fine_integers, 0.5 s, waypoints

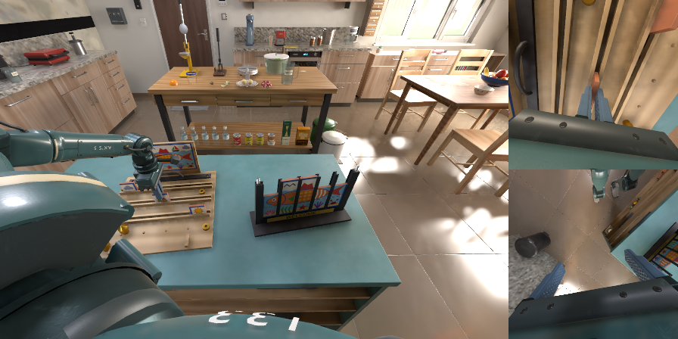R 320 -240 418, 0 0 -100, 0 100 0, 110. L 314 601 56, 0 0 -100, -76 -65 0, 8. Base. Head 34 40. Camera 99 48 582, 63 43 -64, 56 -83 0
32002,-23979,41777,-6,31415,-7,11000,31387,60148,5570,-28524,13141,23,775,0,0,0,5991,7000

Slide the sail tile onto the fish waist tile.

32007,-23956,41779,-5,31415,-7,11000,31390,60137,7290,-28518,13146,7,0,2,-3,-1,5976,7001
